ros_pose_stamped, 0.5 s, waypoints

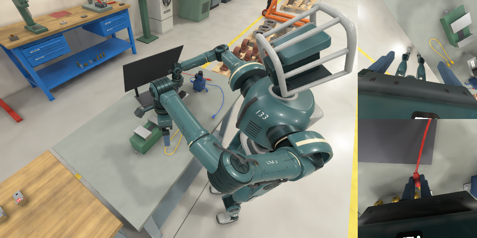R 375 -572 935, 6 -7 -100, -73 -69 0, 14. L 476 30 1236, 0 0 -100, 0 -100 0, 110. Base. Camera 474 456 1777, -8 -66 -74, -99 12 -1
right_pose: {position: {x: 0.3754, y: -0.5722, z: 0.9345}, orientation: {x: 0.918, y: -0.394, z: 0.040, w: 0.020}}
right_gripper: {position: 0.0143}
left_pose: {position: {x: 0.4756, y: 0.0299, z: 1.2364}, orientation: {x: -1.000, y: 0.000, z: 0.000, w: 0.000}}
left_gripper: {position: 0.1100}
base: {forward: 0.0000, left: 0.0000, turn_left: 0.000}

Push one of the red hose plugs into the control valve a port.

right_pose: {position: {x: 0.3885, y: -0.5638, z: 0.9285}, orientation: {x: 0.932, y: -0.362, z: 0.015, w: 0.011}}
right_gripper: {position: 0.0004}
left_pose: {position: {x: 0.4754, y: 0.0303, z: 1.2362}, orientation: {x: -1.000, y: 0.000, z: 0.000, w: 0.000}}
base: {forward: 0.0003, left: 0.0004, turn_left: 0.000}
